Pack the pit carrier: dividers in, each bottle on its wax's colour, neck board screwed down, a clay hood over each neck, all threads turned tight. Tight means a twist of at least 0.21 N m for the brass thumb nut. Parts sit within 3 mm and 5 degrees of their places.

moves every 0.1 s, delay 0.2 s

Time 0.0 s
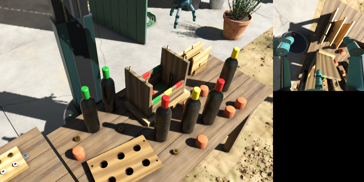C545 R566675570500600500555500416148t500416653i573542653m427542653e510619550

hold
B503500503
B512500511
B524500522
R502501498 B536501534
B546502544
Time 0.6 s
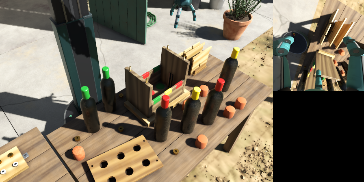C545 R568674572500600499557499418148t500416653i573542653m427542653e513619548

R503501498 B555503551
R501501500 B561503555
B566503559
B567504561
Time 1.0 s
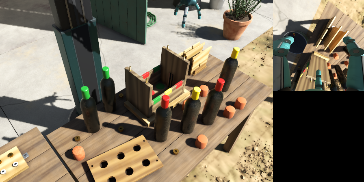C545 R578675575500600500568500427148t500416653i573542653m427542653e527619545

B566504562
B563504558
B558503551
B551502545
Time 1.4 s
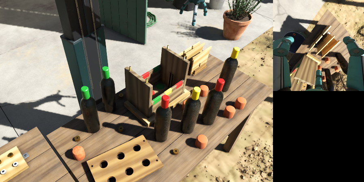C545 R590675582500600500580500440148t500416653i573542653m427542653e545620543

R499499501 B542502537
B531501529
B519501517
R498499500
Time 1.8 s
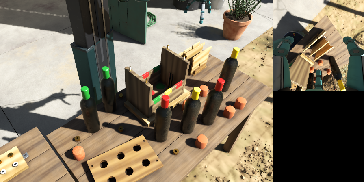C545 R598675587500600500587500450148t500416653i573542653m427542653e557619543

hold
hold
hold
hold
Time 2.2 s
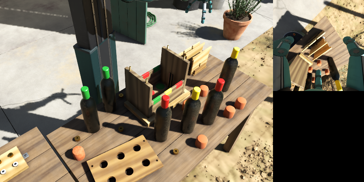C545 R598675587500600500587500451148t500416653i573542653m427542653e558619543

hold
hold
hold
R498501500
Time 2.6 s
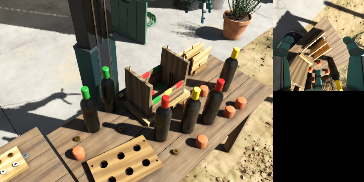C545 R598675587500600500587500451148t500416653i573542653m427542653e558619543

R498508498500502500500t500506500i495497500m505497500
R497516495500505501500t500512500i490494500m510494500
R496522492500506501500i490494500m510494500
R495524492500506500500t500509500i491495500m509495500
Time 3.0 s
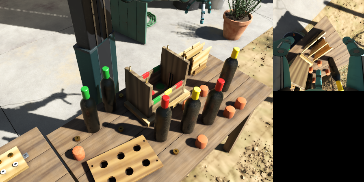C545 R597678586499600500586500448140t500422653i568539653m432539653e557624542

R494525492500506500500t500506500i491495500m509495500
R493524492500506500500t500505500i491495500m509495500
R493524491500506500500t500505500i491495500m509495500
R493524491500506500500t500507500i491495500m509495500
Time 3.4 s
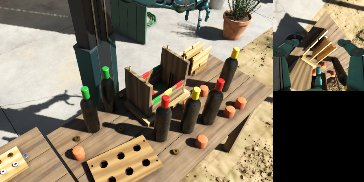C545 R595688583499600500581501441115t500432653i556533653m444533653e554636538

R494524490500506499500t500508500i490495500m510495500
R494524490500505499500t500508500i490494500m510494500
R493524490500505499500t500508500i490494500m510494500
R493523490500506500500t500508500i490494500m510494500
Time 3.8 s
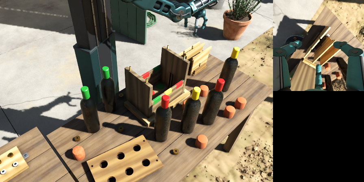C545 R592699579500600500575500434093t500441653i546526653m454526653e549646534

R493523490500506500500t500508500i490494500m510494500
R493523490500505500500t500508500i489494500m511494500
R493524490500505500500t500511500i489494500m511494500
R494524491500505500500t500512500i489493500m511493500
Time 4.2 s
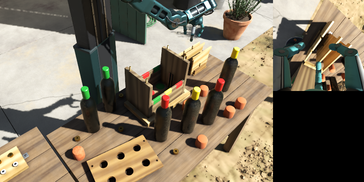C545 R589709575500600500570500428069t500450653i534520653m466520653e544654530

R496522494t500512500i495497500m505497500
R498518496500502500500t500513499i495497499m505497499
R499511498t500513499i497498499m503498499
Rt500503499i493496498m507496498
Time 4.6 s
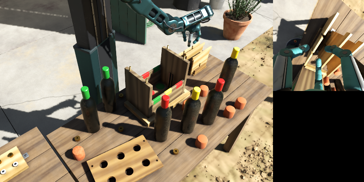C545 R587718572500600500566500425045t500465653i525514653m475514653e541658527

Rt500509496i484491493m516491493
Rt500503500i500500501m500500501
Rt500506499i496498499m504498499
Rt500496502i508505503m492505503
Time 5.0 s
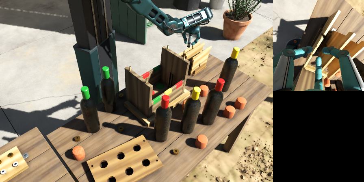C545 R587719572500600500566500424022t500475650i514508649m486508649e541658527

Rt500499501i502501501m498501501
R500501500i505503502m495503502
R500508500
R500517500
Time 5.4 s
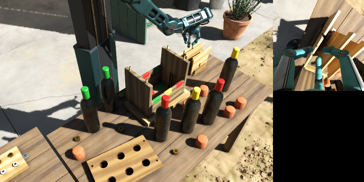C545 R587719572500600500566500425031t500474652i520511652m480511652e541658527

R501523500
R501525500t500502501i497498500m503498500
R501522500t500504501
R500517500t500504500
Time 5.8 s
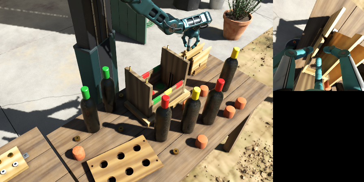C545 R588728572500600500566500425033t500474652i521512653m479512653e543657528

R500509500t500505498i493496497m507496497
Rt500501500i499500500m501500500
hold
Rt500501501i500500501m500500501
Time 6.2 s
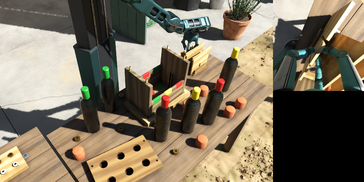C545 R588732572500600500566500425021t500479652i516509651m484509651e544655528

Rt500505500i497498500m503498500
Ri496498500m504498500
Rt500505500i496498500m504498500
Rt500505500i496498500m504498500
Rt500505500i496498500m504498500
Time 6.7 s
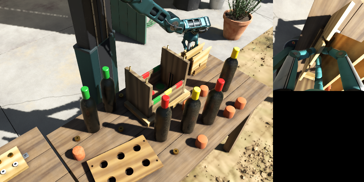C545 R588732572500600500566500425017t500483652i515508652m485508652e544655528

Rt500500499i496498500m504498500
Ri501500500m505497500
Rt500500499m505497499
Rt500501500m506497500
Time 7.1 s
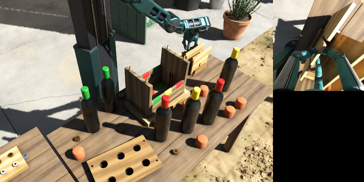C545 R587732572500600500566500425012t500484653i512507653m488507653e544655528

R500500500i498499499m502499498
Rt500511495i486492493m513493492
Rt500520489i475486484m523487482
Rt500526484i472484478m529483476
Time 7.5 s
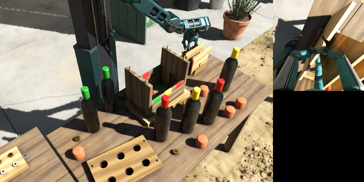C545 R587732572500600500566500425010t500483653i512507652m491505653e544655528

R500498500t500526484i477486481m526484478
R500492500t500526484m526484478
R500484500i476486480m525484479
R500476500m525484479
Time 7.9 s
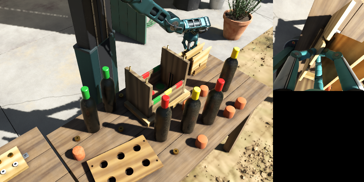C545 R587732572500600500566500425002t500485652i506503650m494503651e543656528

R500471500
R500475500i476485479m525484479
R499482500m525484479
R499491500m525484479
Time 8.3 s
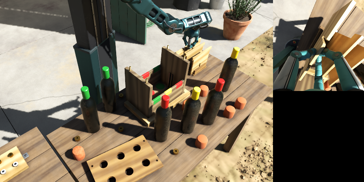C545 R588722572500600500566500425002t500485652i506503650m494503651e541658527

R500497500m524484479
Rm524484479
Rm524484480
R500498500m524484480
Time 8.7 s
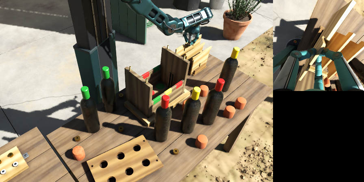C545 R587719572500600500566500425002t500485652i506503650m494503651e541658527

R500492501501502499500m524484480
R499485503501505499500m524484480
R498481506502510498500m523483480
R497479508503514498500m523483481
R495478508504517499500m523483481
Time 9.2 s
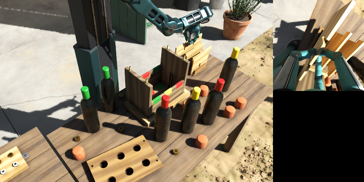C545 R587714573501600501562500421002t500485652i506503650m494503651e539660526

R494476507504518499500i476486480m523483481
R493474506505518499500m523483481
R492471503505518500500m523483481
R491468500505518500500m523483481
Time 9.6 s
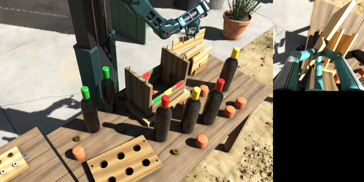C545 R586705576504600506540503409002t500485652i506503650m495503651e534665525

R490466497504518500500t500525485m527484476
R489464493503519501500
R489461489503519501500
R488461484502519501500
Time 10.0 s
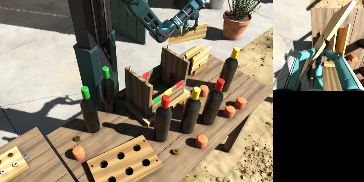C545 R582691576507599511515510402002t500485652i506503650m495503651e530668523

R488462480501518501500
R488465479500518500500
R490469479500516500500
R492478483499512501500
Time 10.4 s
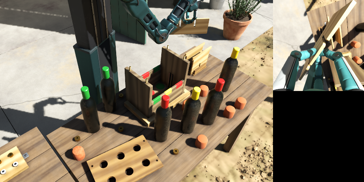C545 R577675569509599512488513402002t500485652i506503650m495503651e530668522

R495486487499508501500
R498493493499504500500
hold
hold
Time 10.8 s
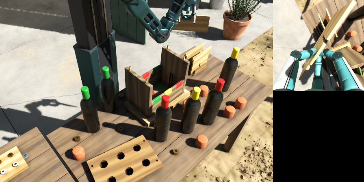C545 R574667563510599510472512405002t500485652i506503650m495503651e532667522

hold
R500498501
R500491500e500491500
R500482500e500482500
